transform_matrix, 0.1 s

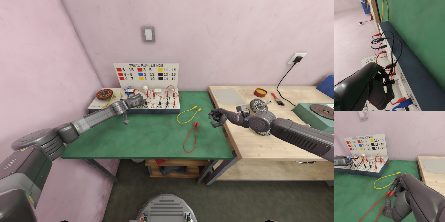R 460 -231 989, 2 67 -74, 100 -3 0, 12, tips 17 28 106, 18 66 108, 6 43 74, -10 40 66, -22 39 60. L 695 204 949, 88 22 -42, -26 97 -2, 0, tips 18 -38 106, 18 -59 107, 7 -45 62, -10 -43 56, -22 -42 51. Base. Head 0 45. Camera 75 -1 1458, 70 0 -71, 0 -100 0
right matrix: 0.020 1.000 0.022 0.460 0.738 -0.030 0.674 -0.231 0.674 0.003 -0.738 0.989; gripper: 0.012; thumb: 0.017 0.028 0.106; index: 0.018 0.066 0.108; middle: 0.006 0.043 0.074; ring: -0.010 0.040 0.066; little: -0.022 0.039 0.060
left matrix: -0.404 -0.255 0.878 0.695 -0.122 0.967 0.225 0.204 -0.907 -0.016 -0.422 0.949; gripper: 0.000; thumb: 0.018 -0.038 0.106; index: 0.018 -0.059 0.107; middle: 0.007 -0.045 0.062; ring: -0.010 -0.043 0.056; little: -0.022 -0.042 0.051
base: 0.000 0.000 0.000
head: -0.001 0.784

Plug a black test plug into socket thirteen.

right matrix: 0.019 1.000 0.024 0.461 0.738 -0.030 0.674 -0.231 0.675 0.005 -0.738 0.989; index: 0.017 0.066 0.108; middle: 0.005 0.043 0.074; ring: -0.010 0.040 0.067; little: -0.021 0.039 0.059
left matrix: -0.377 -0.255 0.890 0.696 -0.155 0.965 0.210 0.206 -0.913 -0.059 -0.403 0.940; thumb: 0.019 -0.045 0.102; index: 0.020 -0.052 0.104; little: -0.021 -0.042 0.051
head: -0.002 0.784
